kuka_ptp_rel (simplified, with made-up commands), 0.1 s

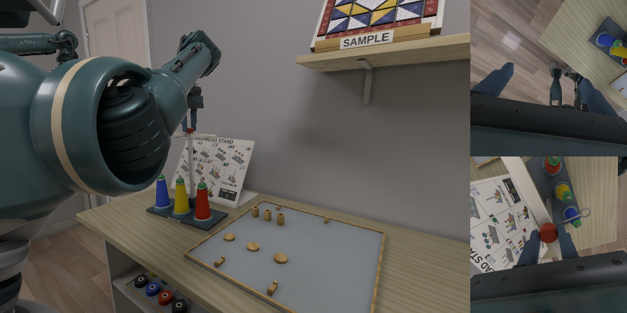R joints 120 4 -128 47 -44 89 153, 587 -88 1136, 1 1 -100, -86 52 0, 29. L joints 136 41 -118 72 -60 104 -154, 494 308 1231, 0 0 -100, 0 -100 0, 110. Torso joints 413. Base. Camera -224 -430 1217, 96 20 -22, 20 -98 -1

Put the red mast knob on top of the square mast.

R: PTP_REL {A1 0.16, A2 -0.08, A3 -0.15, A4 -0.06, A5 0.20, A6 0.11, A7 1.99}
R: GRIP(39.4)
L: PTP_REL {A1 0.09, A2 0.11, A3 0.00, A4 0.16, A5 -0.01, A6 0.00, A7 0.06}
